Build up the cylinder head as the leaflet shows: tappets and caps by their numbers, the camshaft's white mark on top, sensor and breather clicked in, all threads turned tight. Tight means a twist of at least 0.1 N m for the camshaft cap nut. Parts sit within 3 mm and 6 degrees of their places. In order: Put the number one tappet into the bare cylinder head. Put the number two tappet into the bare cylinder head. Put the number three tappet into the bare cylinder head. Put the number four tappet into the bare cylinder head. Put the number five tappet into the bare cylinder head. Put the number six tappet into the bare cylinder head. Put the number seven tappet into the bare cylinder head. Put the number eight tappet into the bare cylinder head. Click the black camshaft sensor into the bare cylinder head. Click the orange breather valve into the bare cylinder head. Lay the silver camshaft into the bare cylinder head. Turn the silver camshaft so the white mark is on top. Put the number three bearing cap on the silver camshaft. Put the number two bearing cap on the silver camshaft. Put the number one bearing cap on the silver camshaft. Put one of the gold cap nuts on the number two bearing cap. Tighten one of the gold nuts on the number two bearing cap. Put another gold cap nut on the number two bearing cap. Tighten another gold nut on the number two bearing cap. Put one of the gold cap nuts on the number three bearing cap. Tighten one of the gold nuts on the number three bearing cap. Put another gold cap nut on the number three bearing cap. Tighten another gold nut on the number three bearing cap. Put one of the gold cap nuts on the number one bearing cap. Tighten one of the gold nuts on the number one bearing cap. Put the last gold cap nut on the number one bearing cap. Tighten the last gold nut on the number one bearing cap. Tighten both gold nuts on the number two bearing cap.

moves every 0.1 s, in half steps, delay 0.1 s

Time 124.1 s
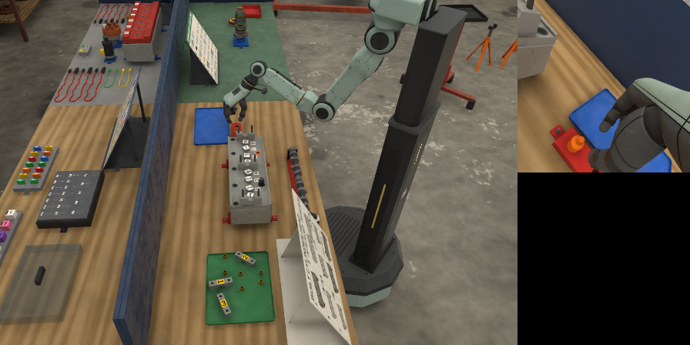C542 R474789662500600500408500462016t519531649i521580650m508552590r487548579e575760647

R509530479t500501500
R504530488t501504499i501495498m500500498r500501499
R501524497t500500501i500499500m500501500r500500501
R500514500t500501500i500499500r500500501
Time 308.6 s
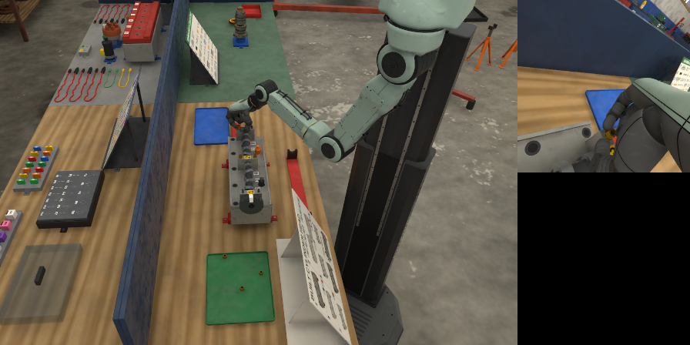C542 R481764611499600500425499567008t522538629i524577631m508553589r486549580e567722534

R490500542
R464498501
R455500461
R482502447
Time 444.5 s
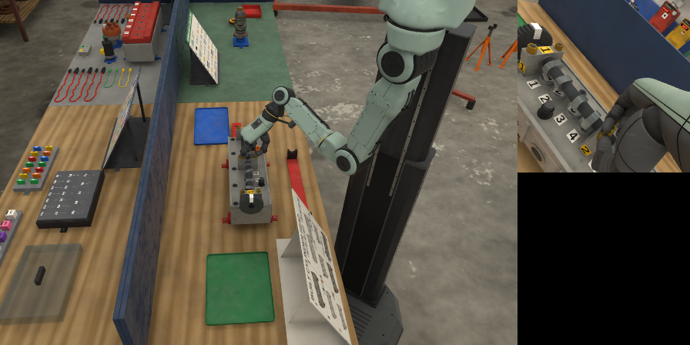C542 R497765567500600499407500463000t521542628i525569630m508553585r486548576e580727523

R502500512502546499500m500500496r500501497
R503500514502542499500i506475483m500500496r500501497
R503500514500528500500
R502500512500514500500t505524485m500500497r500501497
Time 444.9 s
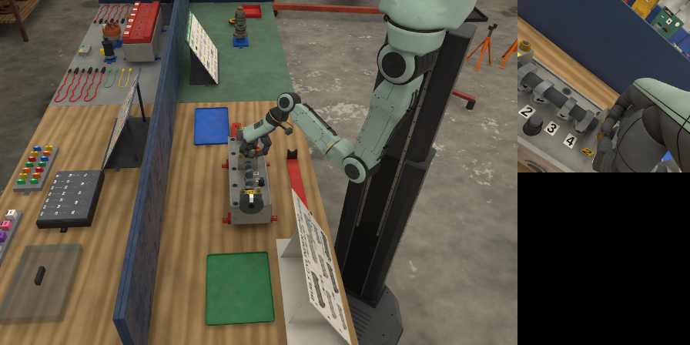C542 R497765568500600500400500494000t521542628i524569631m508553580r486549572e586729516

hold
Rm500501498r500501498
Rr500501498
hold
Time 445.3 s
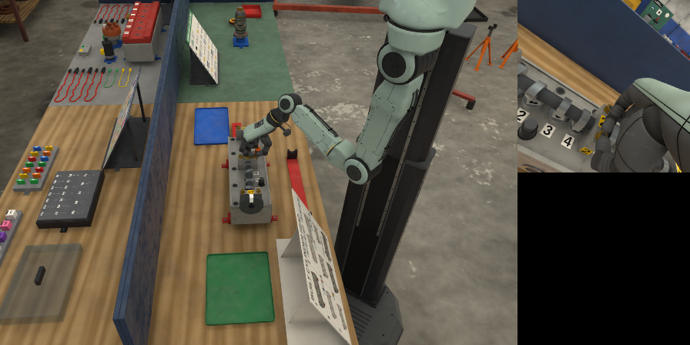C542 R497765568500600500400500500000t523542628i524569631m508554576r486551568e587729515

Rt502519489i504481488
R502500506t501507497i502493497r500500501
R503500501t500499500i500500501
R502502499i499501500
R502502499498502501500t500498500
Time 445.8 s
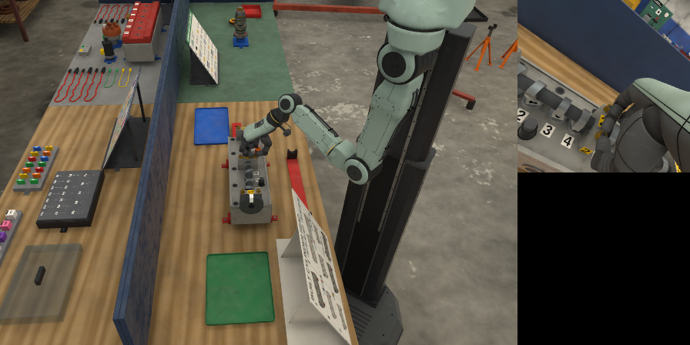C542 R498765568500600500400500500001t522542628i525570632m508554576r486551568e587729515

R502500499498500501500t500498500i499501499
R500500500500498500500t500496500i500502499
Rt500495500i499505499m500499504r500498503
Rt500497500i499505499m500500507r500499506
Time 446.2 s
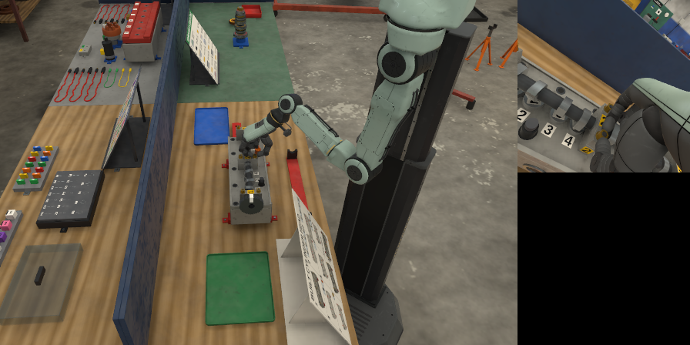C542 R498765568500600500400500500005t522539628i524572631m508554576r486551569e587729515

Ri500503500m500500507r500499506
Rm500500507r500499507
Ri500499500m500499506r500499505
Rm500499505r500499504
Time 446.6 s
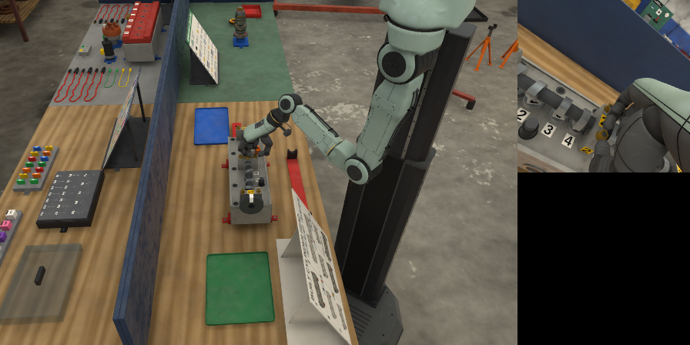C542 R498765568500600500400500500009t522537628i524576631m508553585r486549576e587729515

R500496500t500498500i500502500m500500503
R500484500t500494500i499506500m500500502r500500501
R503468501t500491501i499509500r500500501
R504448500t500489501i499510500
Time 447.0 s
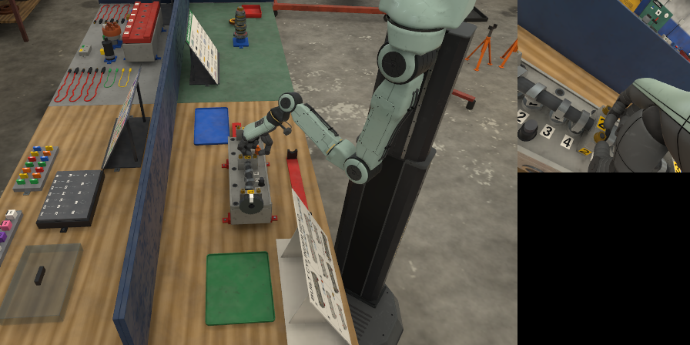C542 R498763568500600500400500500014t522533628i523580631m508552589r486548579e587729515

R509430501t499489504i498511503
R517422500t496489509i497510508
R522424500t496493508i497507509
R518442502i498504506
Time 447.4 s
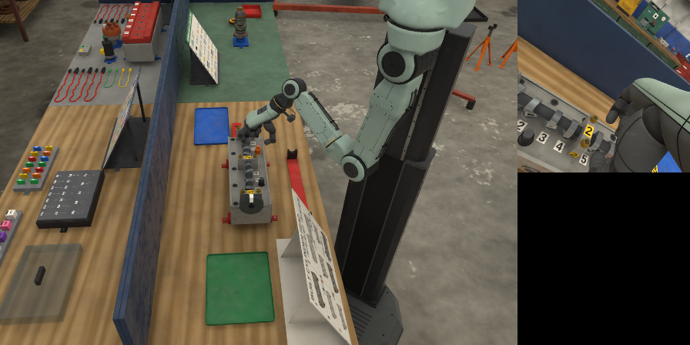C542 R500747568499600500400499500034t520520635i521593636m508552589r486548580e585729517

R513462501t500498502i500501502
R507480502t500499501
hold
Rt501500500
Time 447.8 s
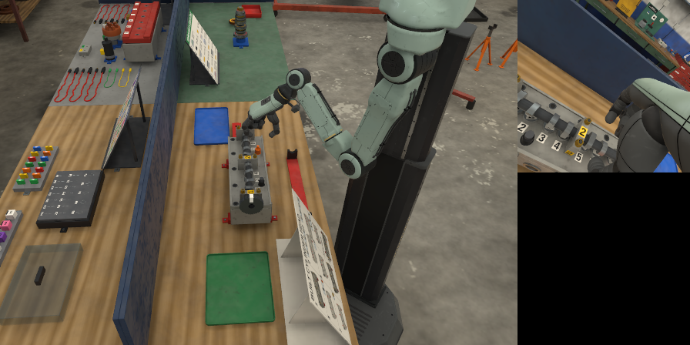C542 R503740569500600500400500500038t519517638i520595640m508552589r486548580e583728520

hold
hold
hold
hold
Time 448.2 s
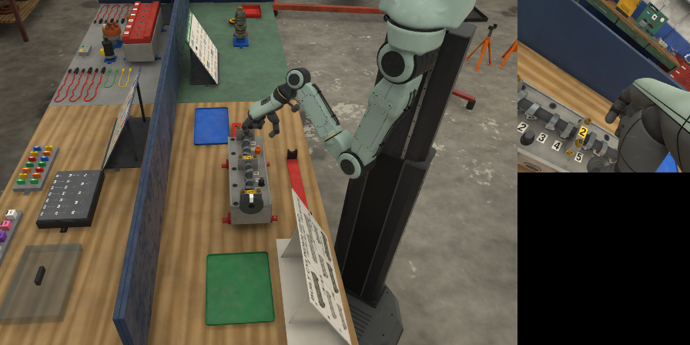C542 R503740569500600500400500500038t520517638i520595640m508552589r486548580e583728520

hold
hold
hold
hold
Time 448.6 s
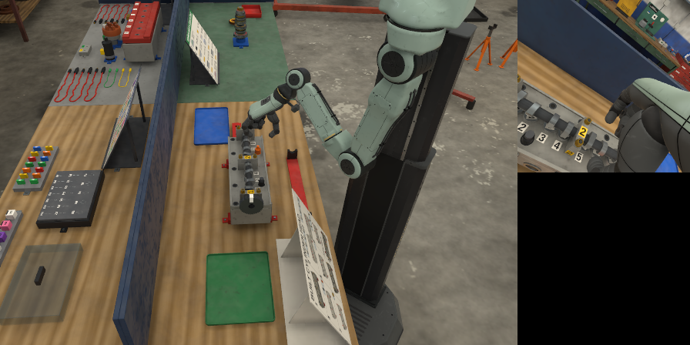C542 R503740569500600500400500500038t520517638i520595640m508552589r486548580e583728520

done
